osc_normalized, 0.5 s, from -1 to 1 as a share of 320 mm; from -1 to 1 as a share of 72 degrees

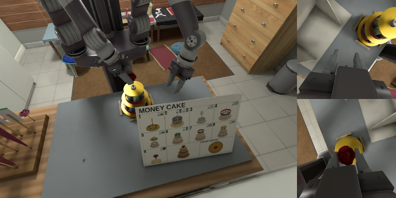R 376 79 242, 10 44 -89, 98 -22 0, 45. L 463 262 217, 13 -32 -94, -93 -37 0, 44. Base. Camera 868 65 725, -58 11 -81, 23 97 -3

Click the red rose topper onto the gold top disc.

[-0.001, -0.003, -0.033, -0.007, 0.007, 0.000, 0.04, 0.000, 0.000, 0.000, 0.000, 0.000, 0.000, 0.06, 0.000, 0.000, 0.000]
